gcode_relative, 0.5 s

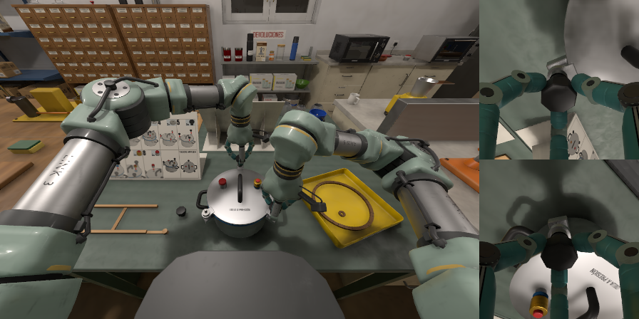R 350 -103 168, 0 0 -100, -16 99 0, 30, tips 0 -22 146, 20 11 146, -20 12 146. L 555 -4 167, 0 0 -100, -99 -11 0, 30, tips 0 22 146, 20 -11 146, -20 -12 146. Base. Head 0 42. Camera 110 -1 569, 74 0 -68, 0 -100 0

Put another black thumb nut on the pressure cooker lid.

T1 G91 G1 X-0.3 Y0.1 Z-0.1 A0.1 B0.1 C-11.8 S15.0
T2 G91 G1 X-0.2 Y0.3 Z-0.2 A-0.1 B0.0 C-11.7 S14.9
